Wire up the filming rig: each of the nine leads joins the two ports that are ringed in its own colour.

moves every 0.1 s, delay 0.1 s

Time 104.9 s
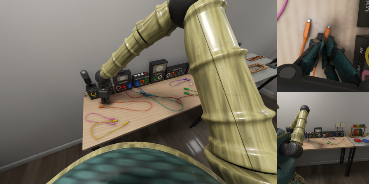C546 R440636366483599500495500600008e537500342 E505546

R501487500499501500500
R501479500498502499500
R501470500496503499500
R503461502493505500500
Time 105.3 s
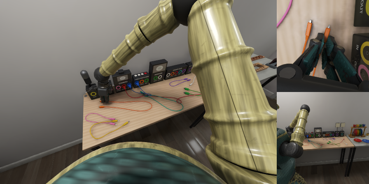C546 R440630366483599499496501600008e540497341 E505546

R508457503489508500500e533500504
R515457506485512500500e539506507
R521458509481515501500
R530464512477518503500
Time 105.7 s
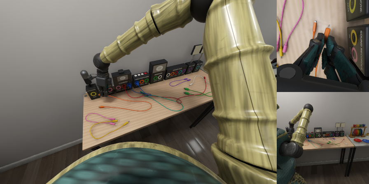C546 R444612367482597486509516598008e553496342 E505546

R540473516475521505500
R548483519475523508500
R554491520474524510500
R557497521475524513500e576533499
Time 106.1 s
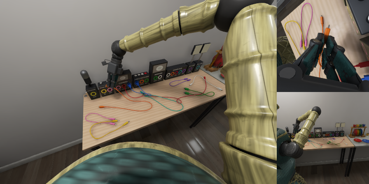C546 R460599374467586461534549580008e578504346 E505546

R558501522477524515500e575533492
R558504521479523517500e570529485
R559509521480523519500e561523481
R557514521483522520500e558530481
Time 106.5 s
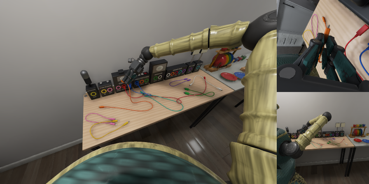C546 R485599383434559453542580543008e611518342 E505546

R553520520486521520500e562550482
R547528519488518520500
R541533517490515518500
R530535515493511515500
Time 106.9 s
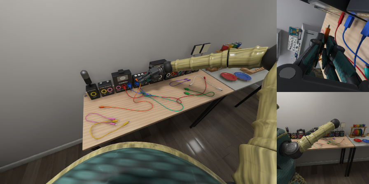C546 R508607392409526468523597512008e636538335 E505546

R520533512496508512500
R511529511497505508500
R506523511498502505500
R500515509499501503500
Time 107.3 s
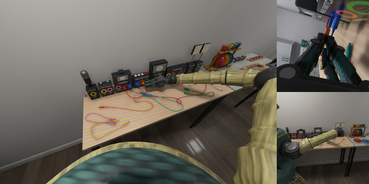C546 R518622398402506479506600502008e645559333 E505546

R496509507
R496504506
R497501504
R498500502
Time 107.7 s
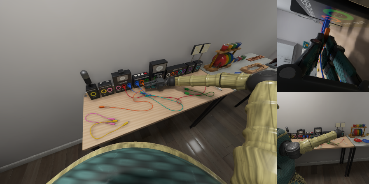C546 R518627401402503480503600501008e643564335 E505546

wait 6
R499500500
hold
hold
hold
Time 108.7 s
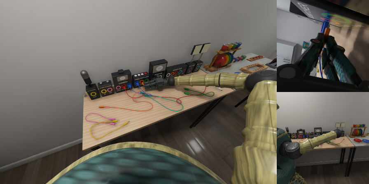C546 R517627402402503480503600501008e642564336 E505546

hold
R499499500
hold
R499499501
R499499502
R498499503
R498500505
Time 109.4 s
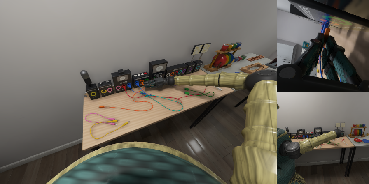C546 R517626403402503480503600501008e642564336 E505546

R498500506
R497500506
R497500507
R496499507
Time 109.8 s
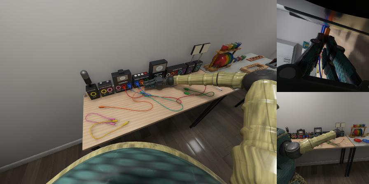C545 R516627405402503479503600501008e640564338 E505546

R496499508
hold
R497500506
hold
R497499505
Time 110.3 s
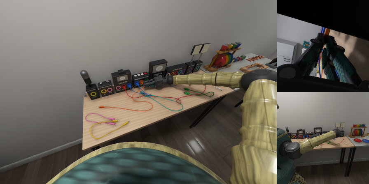C545 R516627406402503478503600501008e639565339 E505546

R497499504
R498499503
R498500502
R498500501
hold
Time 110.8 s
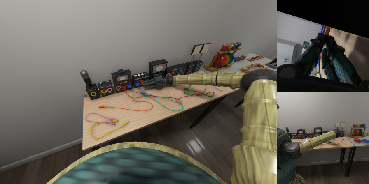C545 R516627405402503479503600501008e640564338 E505546

R498499501500500500500
R499499501
hold
R499500501500501500515
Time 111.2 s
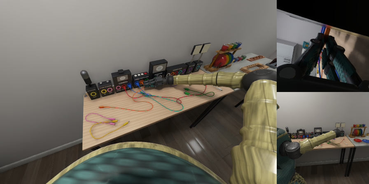C546 R516626405402503479503600501008e640564338 E505546

hold
hold
hold
R500499500
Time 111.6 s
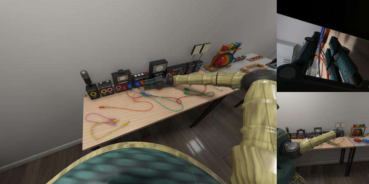C546 R516627405402503480503600501023e640565338 E505546

hold
R501500500
R504500500
R507499500
R510497500
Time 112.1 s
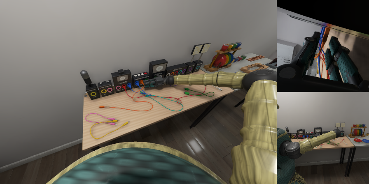C546 R517626406402503480503600501023e640564337 E505546

R512495500501499500511
R513490500
R513484499500499500522
R513477499500498500500
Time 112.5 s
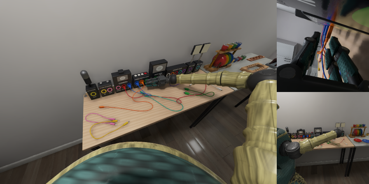C546 R523623406402503479503600501023e643563335 E505546

R514472499500497500533
R515469499500495500500
R518469498500492499500
R523472497500490499500
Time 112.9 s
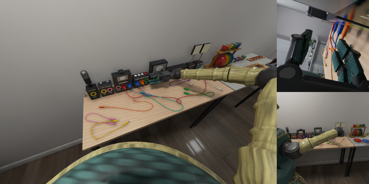C546 R530611405404503473503600501056e645556332 E505546

R527479495501488499500
R532485495502485497500
R536491495503484494500
R538495495506483490500
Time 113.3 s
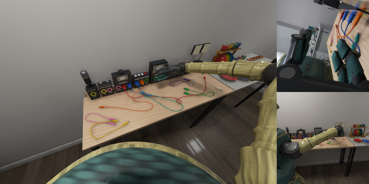C546 R543602403411508456507600504056e645550331 E505546

R538497494509483487500
R539496493512483484500
R539497493514483483500
R538497493517483482500
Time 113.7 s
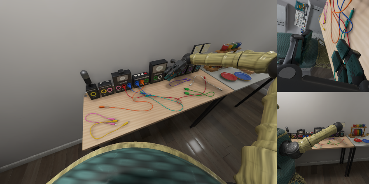C546 R560601401427532440523595522056e642541331 E505546

R538498493520483481500
R538499492522483481500
R538502491523484482500e508472477
R538508491524485484500e514478473
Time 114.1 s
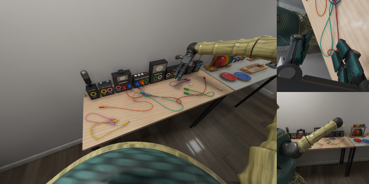C546 R578600398455567440537575555056e642527325 E505546

R539515491525485485500e518481469
R538522491525487487500e522487466
R536529491525489488500e526495463
R533534491524491490500e528502463
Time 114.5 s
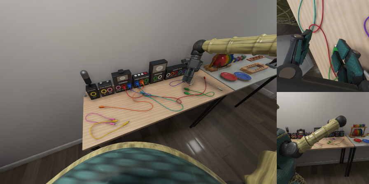C546 R595608394481591463536541584056e650519312 E505546

R529536491521494491500e526506466
R523534493518496493500
R517528495515498495500
R512521496511499496500
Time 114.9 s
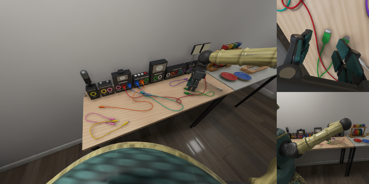C546 R606623391495599491531510595056e661522298 E505546

R508514496507500498500
R504508498504500499500
R501504499
hold
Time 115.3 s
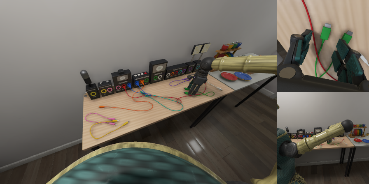C546 R610628390497600501530500595056e665524292 E505546

R499500500
hold
hold
R499502500500500500468
R499505500
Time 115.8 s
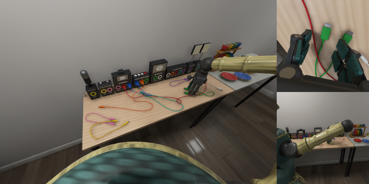C546 R610629390497600501530500595056e665524292 E505546

R500509500
R500511500500499499500e501506504
R499511500
R499511500
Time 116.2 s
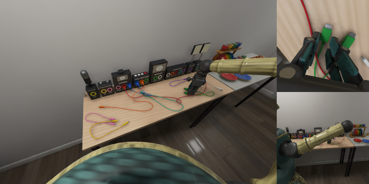C546 R610633390498600501530500596024e665525294 E505546

R499509500
R500506500
hold
hold
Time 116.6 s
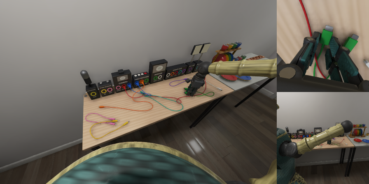C545 R610636390498600500530500596024e665526296 E505546

R500504500500500501476
hold
hold
hold
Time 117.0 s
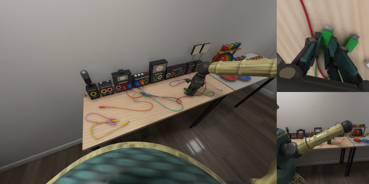C545 R610636390498600500530501596019e665527296 E505546

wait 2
R499504501
R498504502
R494503503
R490502503
R486498504
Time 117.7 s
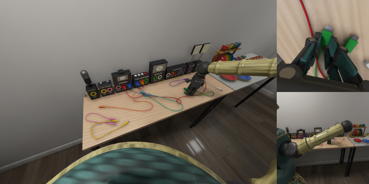C545 R609636390498600500529501596019e664526297 E505546

R483493504
R480484505501501500500e492492507
R477475505500503500500e490487506
R472466505500507500500e487481506
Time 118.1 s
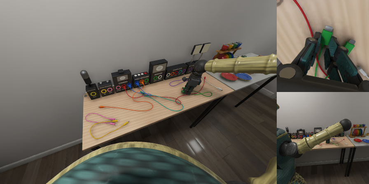C546 R602632392498600501530500595019e661523299 E505546

R468459505500510500500e483476506
R460457504500514500500e477471509
R453457504499519500500e471468512
R445462505499524500500e464466517
